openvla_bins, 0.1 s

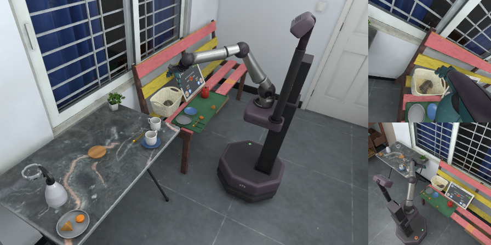R -67 -265 1676, -7 78 62, -55 -55 64, 96, tips 15 -33 110, 21 126 110, 4 127 111, -12 127 107, -30 122 87. Base. Camera 1771, 7 -78 -62

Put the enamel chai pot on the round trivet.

128 128 128 128 128 128 255 128 128 128 128 128 128 128 128 128 128 128 128 128 128 128 128 120 128
